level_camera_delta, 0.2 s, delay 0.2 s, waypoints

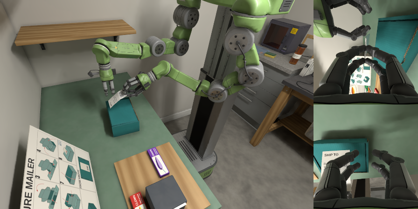R -254 575 807, 0 100 0, -36 0 93, 30, tips 18 -23 146, 18 22 147, -18 22 147, -18 -23 146. L -147 544 762, -84 42 -34, 39 91 16, 0, tips 19 7 146, 18 -5 146, -18 -7 146, -18 5 146. Base. Camera 1550, 3 64 77, 100 -4 0

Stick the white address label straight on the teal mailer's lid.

R520510470500501500501t500500500i500500500m500500500r500500500 L505545495500499499500t500492496i500513494m500512495r500489495 B500499500
